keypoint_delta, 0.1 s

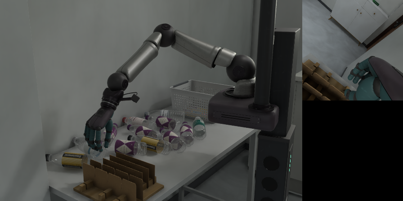R -182 518 1166, -1 100 -2, -56 -2 -83, 20, tips 15 29 125, 21 64 125, 4 64 125, -12 64 122, -28 67 109. Base. Camera 1453, -1 29 96, 100 2 0

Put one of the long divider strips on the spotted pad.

R499554495496500496502500503t500500500l500500500
